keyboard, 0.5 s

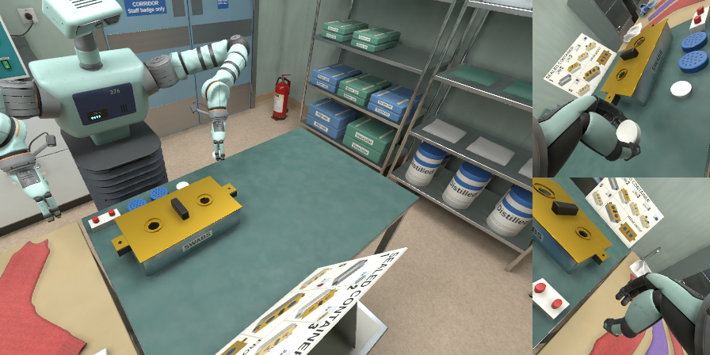R -491 539 474, -2 100 2, 65 3 -76, 34, tips 13 16 104, 18 63 105, 3 63 105. L -128 572 785, 0 100 0, -25 0 97, 34, tips 13 -13 105, 18 -60 105, 3 -60 105. Base. Camera 1517, 4 65 76, 100 -6 0

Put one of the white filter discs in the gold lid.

L> a5 r9 s63 x14
